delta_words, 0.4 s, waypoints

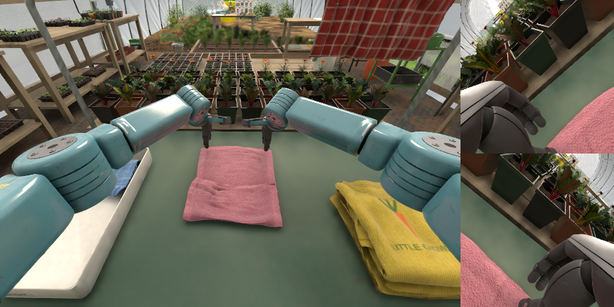R 124 409 537, 0 100 3, 13 -2 99, 23, tips 15 28 124, 21 66 125, 4 65 125. L -81 407 554, 0 100 3, 4 3 -100, 30, tips 15 -24 124, 21 -69 125, 4 -69 125. Base. Head 0 40. Camera 452, 0 64 77, 100 0 0

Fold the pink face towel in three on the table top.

R down 18 away 1 cw 1 open 8t500497500i500503500m500503500 L left 1 down 20 away 1 ccw 2t500500500i500500500m500500500 B500500500
